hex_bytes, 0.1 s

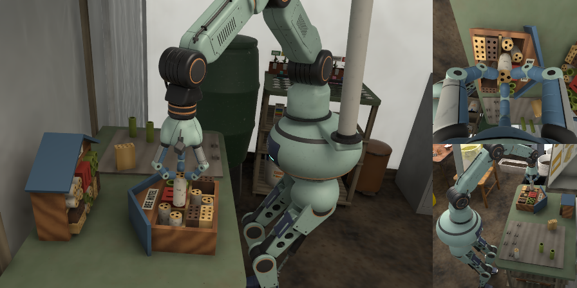R -56 406 678, 0 100 0, -89 0 45, 23, tips 0 -20 133, 17 9 133, -16 9 133. Base. Camera 581, 3 43 90, 100 -7 0

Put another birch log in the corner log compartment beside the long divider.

80F80985680E801800F1B800800800800800800800800800800800800
